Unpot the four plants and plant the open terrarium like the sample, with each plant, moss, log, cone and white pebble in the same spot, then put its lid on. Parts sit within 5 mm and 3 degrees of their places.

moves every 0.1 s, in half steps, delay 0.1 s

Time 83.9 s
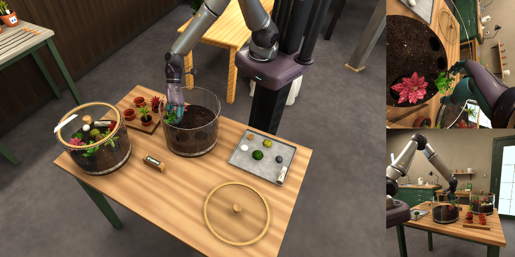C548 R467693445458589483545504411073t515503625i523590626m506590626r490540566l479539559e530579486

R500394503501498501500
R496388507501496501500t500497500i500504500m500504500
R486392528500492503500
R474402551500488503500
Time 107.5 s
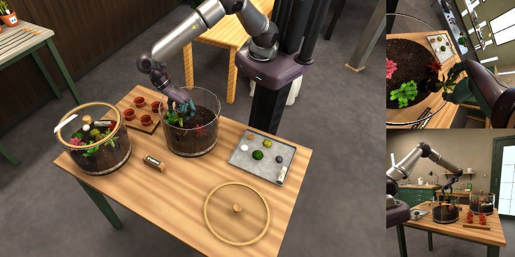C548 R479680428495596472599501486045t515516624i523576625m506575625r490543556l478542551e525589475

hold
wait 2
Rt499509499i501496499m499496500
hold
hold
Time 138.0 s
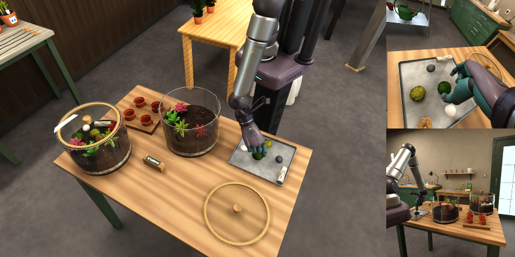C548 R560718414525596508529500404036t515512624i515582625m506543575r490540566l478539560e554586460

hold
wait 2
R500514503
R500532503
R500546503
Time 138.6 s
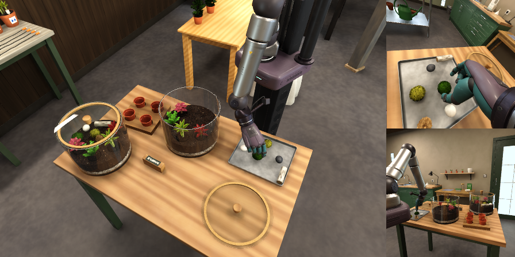C548 R560719415525597507529500404036t515512624i515582625m506543575r490540566l478539560e554587460

R500550503
R500542503
R501532504
R500518503
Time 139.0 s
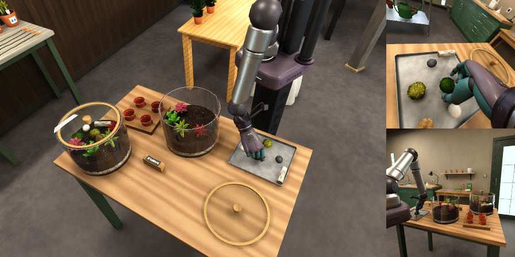C548 R560727415525596508529500404036t515512624i515582625m506543575r490540566l478539560e552593455

hold
hold
Rt500505500i500495500
hold
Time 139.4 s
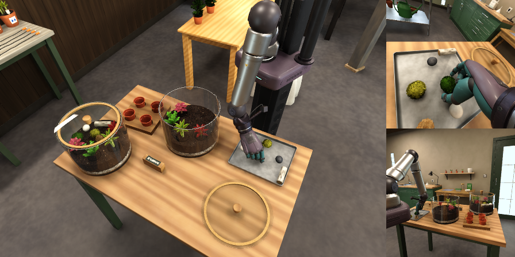C548 R560729415525596507529500404036t515512624i515582625m506543575r490540566l478539560e551595453

Ri500495500
Rt500504500i500495500
Rt500504500i500495500
Ri500495500
Rt500499500i500499500
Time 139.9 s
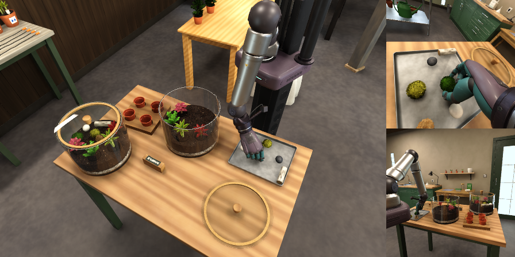C548 R560729415525597507529500404026t515518624i515575626m506543575r490540566l478539560e551595453

Rt500504499i500495499m500500499r500500499l501500499
R501496501t501507499i501493499m500500497r500500497l501500497
R501488501
R500476503t501508499i501493499m500500497r500500497l501500497
R500462503t500508499m500500497r500500497l501500497
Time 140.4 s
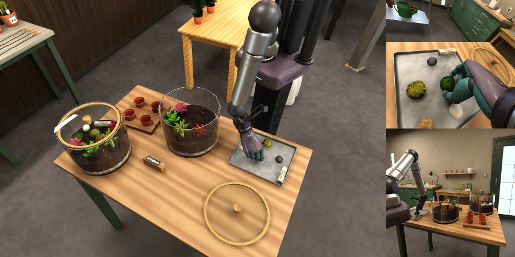C548 R560729415525597507529500404025t515518624i515573625m506544573r490540564l479539558e551595454

R500454503m500500497
R500454503m500500497r500500497l500500498
R501462504
R500476503m500500497r500501498l500501498
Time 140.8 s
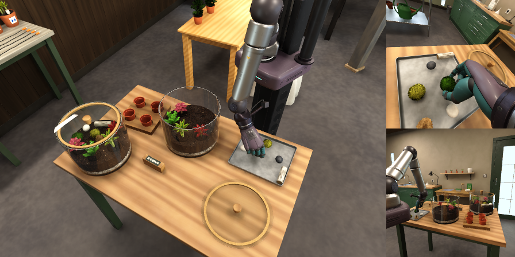C548 R560722415525597507529500404025t515519624i515573625m506544569r490539560l479539555e553589458

hold
R500496503
Rm500501498r500501499l500501499
hold
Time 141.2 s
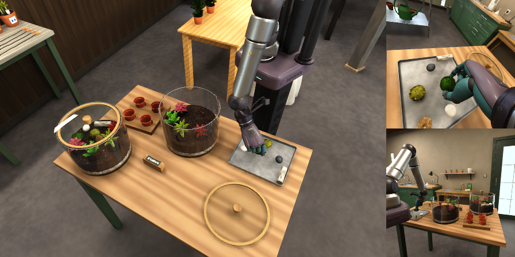C548 R560719415525597507529500404025t515519624i515573625m506544565r490540558l478540553e553587460

R500494503
R500476503500498500500t501507499r500502499
R499450504500494500500
R494418508500488500500
R487394513500484500500
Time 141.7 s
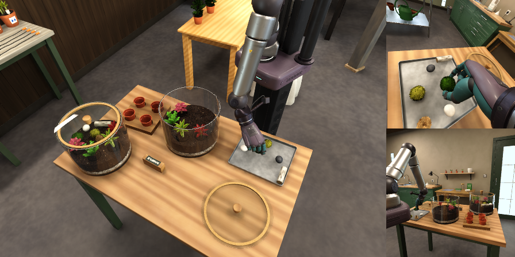C548 R560716415525597508530500405025t515519624i515573625m506545564r490542557l478541552e554585462

R474380522500482500500
R461376532500480500500
R446384545500480500500
R434394556500478500500
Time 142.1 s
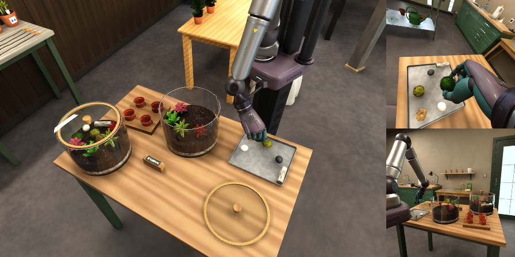C548 R556697417524597510539500408025t515519624i515573625m506545564r490543557l478541552e558574474

R421410565501478499500
R413424571501478499500
R403440578501480499500
R399452582500482500500
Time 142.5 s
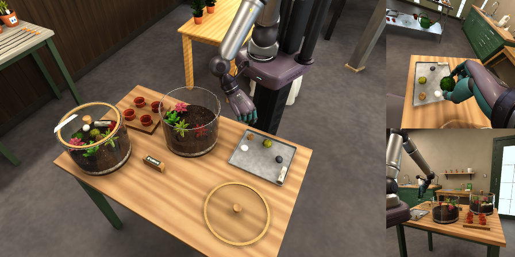C548 R544680427523597513550499414025t515519624i515573625m506545564r490543557l478541552e558568485

R396464585500482500500
R396470585500482500500
R394476586501482499500
R394482586501482499500
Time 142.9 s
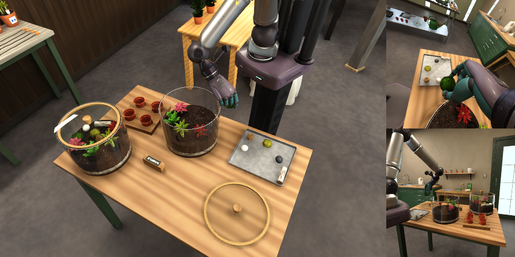C548 R526673441521597515559499420025t515519624i515573625m506545564r490543557l478541552e553568488

R393494588503480500500
R394508586501478501500
R401532582500476500500
R410558574500476500500
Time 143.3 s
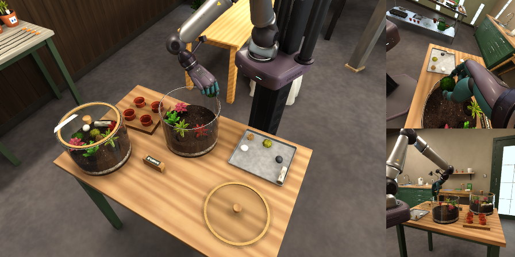C548 R507672456519597518568500427025t515519624i515573625m506545564r490543557l478541552e543572486

R426588561500476500500
R443606547500476500500
R464616532500478500500
R480612520501482501500
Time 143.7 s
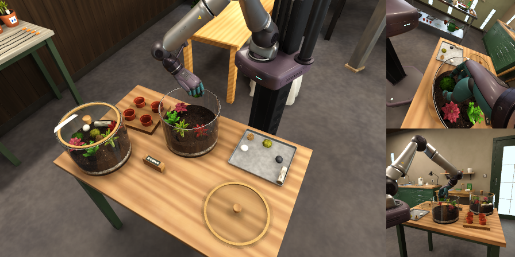C548 R493684467517596520578499437025t515519624i515573625m506545564r490543557l478541552e529582481

R493592510501486501500
R497566506
R500536503499496501500
R501516501
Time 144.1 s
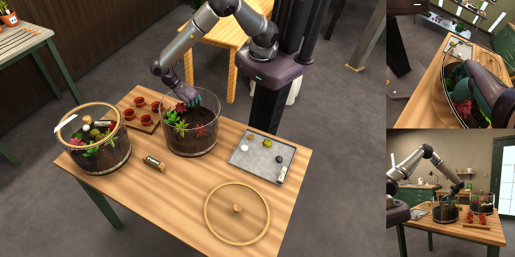C548 R491701469515596522583500445025t515519624i515573625m506545564r490543557l478541552e520592476

hold
hold
hold
hold
hold
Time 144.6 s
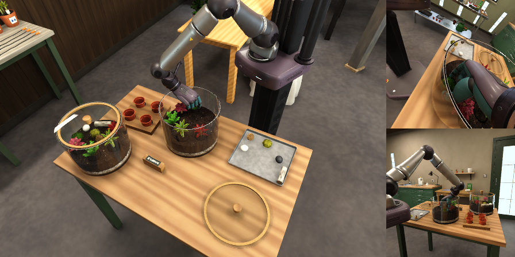C548 R491704469515597522584500445025t515519624i515573625m506545564r490543557l478541552e520593476

R500508503
R500518503
R500524503
R500522503t501506499i500495499
Rt500502500i500498500
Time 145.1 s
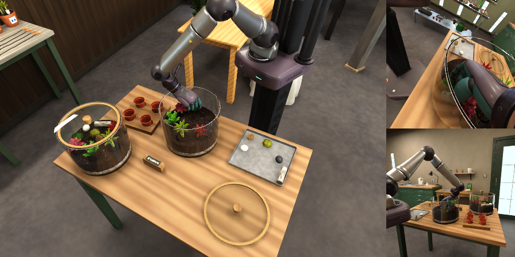C548 R490706469515597522583500445025t515519624i515573625m506545564r490543557l478541552e519594476

Rt500499500i500501500
R501500501t500497500i501503500
Rt500496500i500504500
hold
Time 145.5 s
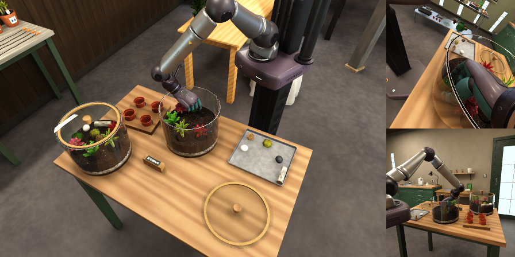C548 R490708469515597522583500445028t515517624i515576625m506545564r490543557l478541552e518595475

Ri500503500m500499504r500498503l500500502
Rm500500506r500497504l500500503
Ri500501500m500500506r500498506l500499503
Rm500500506r500500505l500499502
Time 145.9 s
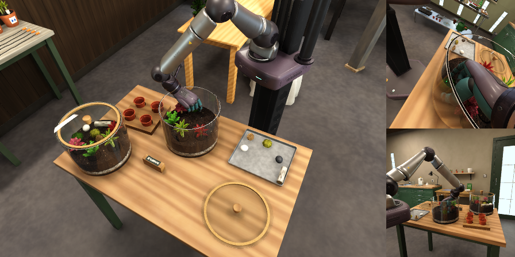C548 R490708469515597522583500445032t515514624i515579625m506544569r490540560l478541554e518596475

Rl500500502
Rr500500502l500500502
Rr500500502
Rl501499503
R501496501
R501478501l500500501
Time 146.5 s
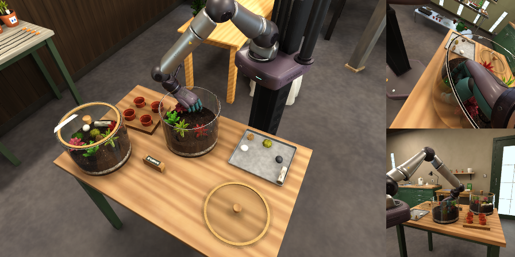C548 R490708469515597522583500445032t515514624i515579625m506544574r490540566l478540558e518596475

R501454501l500499500
R501422501499502501500
R503402503497506506500
R510384502494514508500
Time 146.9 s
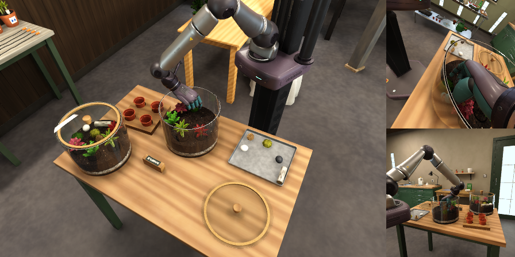C548 R490702469514597522583500445032t515514624i515579625m506544574r490540566l478539559e521592476

R520378497491520514500
R540380489488524517500
R557388481487528518500t500501500i500499500
R581412471486530520500t500506500i500495500m500500499r500500499l500501499
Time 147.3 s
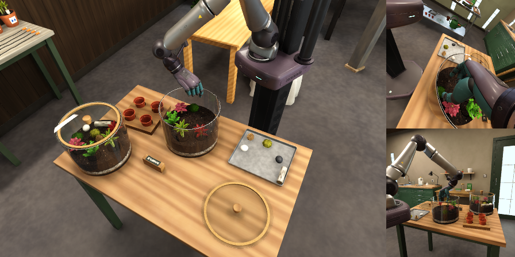C548 R493682468509598516577503437032t515514624i515579625m506544574r490540566l479539559e533577484

R601440463486532520500t500501500i500499500m500500501r499500500l500501500
R614472456486530520500t500505500i500495500m500499500r500500499
R619498453487528518500t500499500i500501500m500500501r500500501
R619518453487524515500
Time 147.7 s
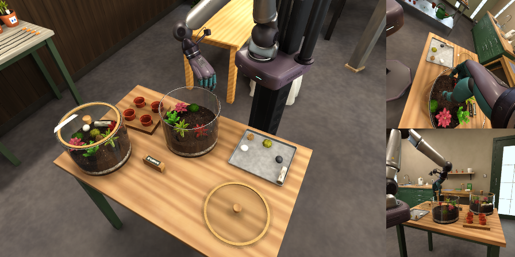C548 R508670462499600507564506424028t515517624i515576625m506544574r490540566l478539559e555564497

R618532455489522514500i500502500
R615542455490520513500
R611550456491520514500
R607558457489520514500
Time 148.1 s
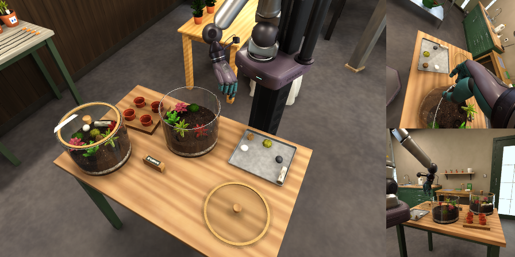C548 R525673454492600502554506416029t515517624i515577625m506544574r490540566l478540559e567560510

R599566462489520514500
R580566473490518513500
R558562482493516513500
R543556486493514510500
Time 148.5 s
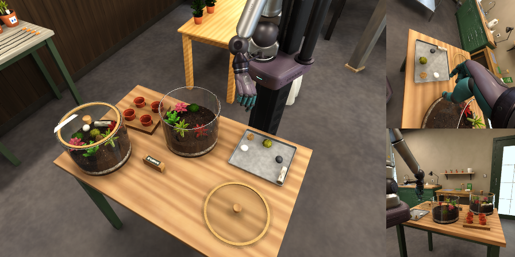C548 R545685445483598497542504409029t515516624i515577625m506544574r490540566l478540559e569560510

R538554488494512508500
R534560489494514508500e517522408
R530566490494514508500e538534387
R524572490493516510500
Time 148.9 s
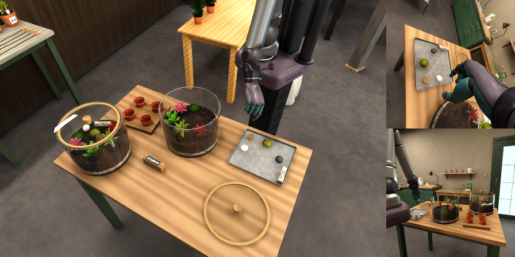C548 R552695443478597496535504406029t515516624i515577625m506544574r490540566l478540559e568562500

R520580492491516511500
R516590493491518514500
R509586497491516514500
R503568500493512510500
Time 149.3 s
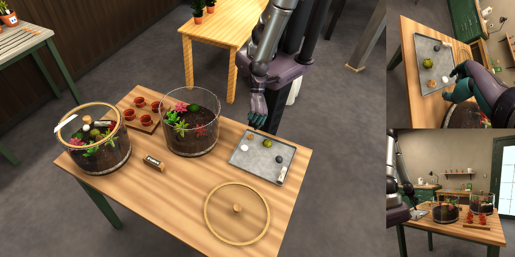C548 R556708441472596494526502403029t515516624i515577625m506544574r490540566l478540559e578572476

R500540503494506506500
R500518503
R500506503
hold
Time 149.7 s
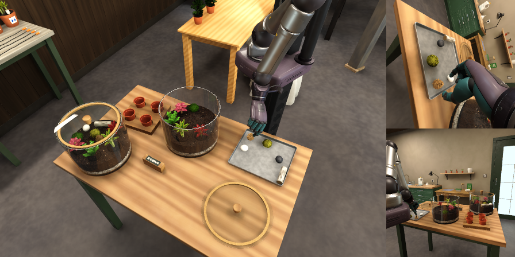C548 R556718441467594493521500402029t515516624i515577625m506544574r490540566l478540559e585583462

hold
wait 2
R500512503501498496500
R500526503502494490500
R497542503503492489500
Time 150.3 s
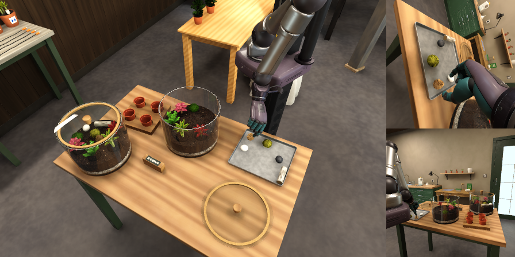C548 R557718441467594493521500402029t515516624i515577625m506544574r490540566l478540559e585584461

R499548501502494490500
R499546501502496493500
R500538503
R500522503
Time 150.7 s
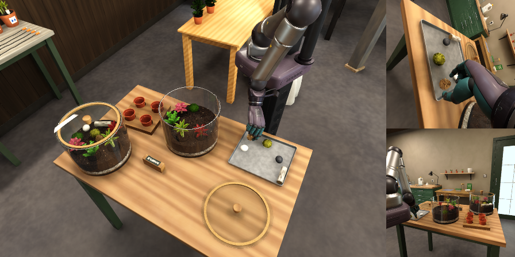C548 R556726441473596493525500403029t515516624i515577625m506544574r490540566l478540559e580592453

hold
hold
Rt500505500i500495500
hold
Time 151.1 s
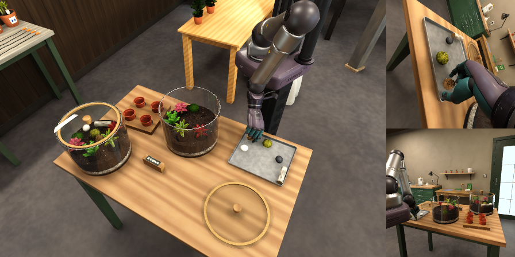C548 R557729441474596493525500403029t515516624i515577625m506544574r490540566l478540559e579595450

Rt500505500i500495500
Rt500504500i500495500
Rt500504500i500495500
Rt500504500i500495500
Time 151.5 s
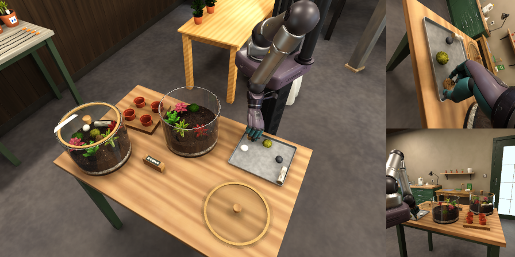C548 R557729441474596493525500403020t515522625i515570626m506544574r490540566l478540559e579595450

Rt500502499i500497499r500500499
Rt501506498i501493498m500500498r500500497l501500499
R500498503t501507498m500500497l501500497
R500488503t500508499m500500497r500500497
R500478503t500507499m500500497r500500497l500500498
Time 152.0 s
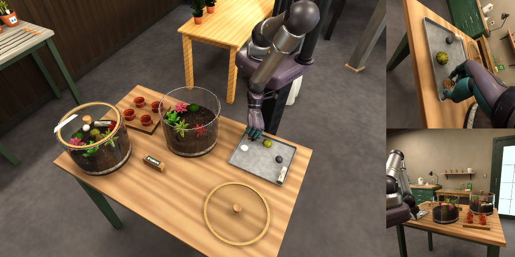C548 R557729441474596493525500403018t516523624i516568625m506544573r490540564l479540558e579595450

R499464501m500500497r500500497l500500498
R500456503i500493499m500500497r500500497l500500498e508448545
R500454503e508448548
R501460501m500500497r500501498l500501498e508456543
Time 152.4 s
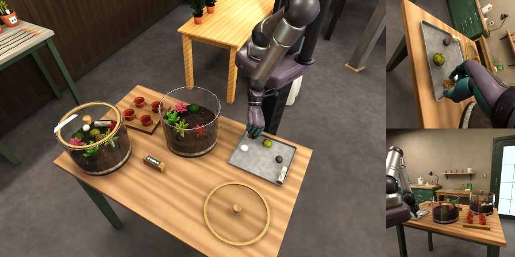C548 R556724441474596493525500403018t515524624i515569625m507544569r490540561l479540555e579589455

R500474503e501472527
Re500486514
Rm500501498r499501499l500501499
hold
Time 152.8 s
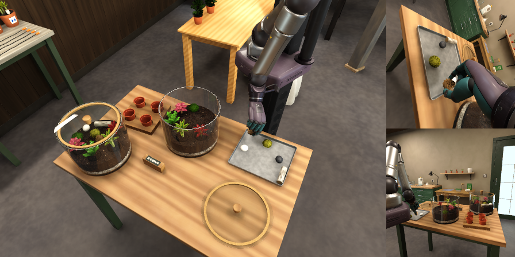C548 R556719441474596493525500403017t515524624i515568625m507544566r490541559l478541553e580583461

hold
R499476501500496500500
R499450501500492500500
R493416501500486500500
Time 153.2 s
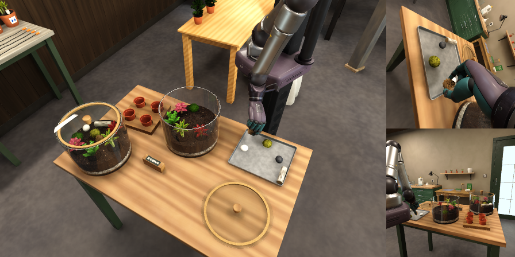C548 R556717441474596493526500403018t515524624i515568625m507545565r490542558l478541553e579583462

R487396504500480500500
R474390505500476500500
R467394507500476500500
R458404505500476500500
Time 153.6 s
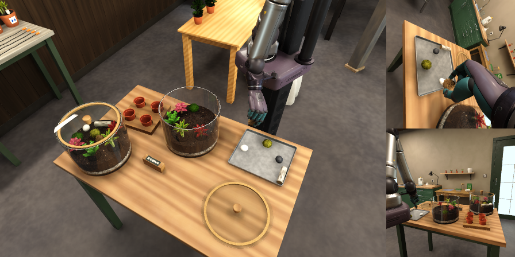C548 R555703441475596490535500406018t515524624i515568625m507545564r490542558l478541553e573567484

R449412505499476501500
R441418505499476501500
R429422508500474500500
R411424509503472500500
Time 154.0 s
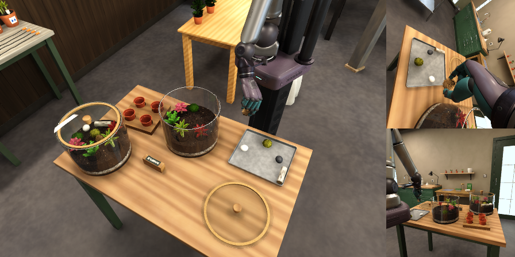C548 R545685441476596485549499413018t515524624i515568625m507545564r490542558l478541553e569561506

R394428511503470500500
R380436514503470500500t499506499r500501499
R373448515503470500500
R368460514503472500500
